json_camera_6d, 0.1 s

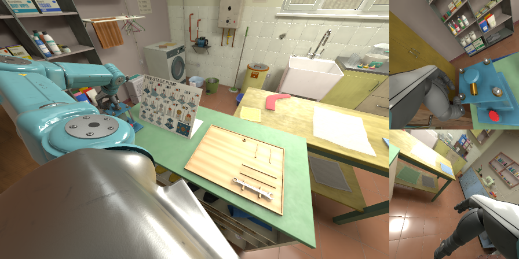R 536 394 51, 0 71 70, 92 -27 28, 96, tips 15 -12 123, 21 106 124, 4 106 125. L -439 -101 687, 0 71 70, 100 5 -5, 11, tips 17 -29 107, 17 -65 108, 6 -43 74. Base. Head 53 45. Camera 1458, 0 -71 -70
{"right": {"position": [0.536, 0.394, 0.051], "rotation": [-0.391, -0.645, 0.657, 0.920, -0.272, 0.280], "gripper": 0.096, "thumb": [0.015, -0.012, 0.123], "index": [0.021, 0.106, 0.124], "middle": [0.004, 0.106, 0.125]}, "left": {"position": [-0.439, -0.101, 0.687], "rotation": [0.071, -0.699, 0.712, 0.997, 0.050, -0.051], "gripper": 0.011, "thumb": [0.017, -0.029, 0.107], "index": [0.017, -0.065, 0.108], "middle": [0.006, -0.043, 0.074]}, "base": [0.000, 0.000, 0.000], "head": [0.922, 0.779]}

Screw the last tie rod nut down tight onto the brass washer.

{"right": {"position": [0.536, 0.394, 0.051], "rotation": [-0.391, -0.645, 0.657, 0.920, -0.272, 0.280], "gripper": 0.096, "thumb": [0.015, -0.012, 0.123], "index": [0.021, 0.106, 0.124], "middle": [0.004, 0.106, 0.125]}, "left": {"position": [-0.439, -0.096, 0.692], "rotation": [0.071, -0.699, 0.712, 0.997, 0.050, -0.051], "gripper": 0.011, "thumb": [0.017, -0.028, 0.107], "index": [0.017, -0.065, 0.108], "middle": [0.006, -0.043, 0.074]}, "base": [0.000, 0.000, 0.000], "head": [0.922, 0.779]}
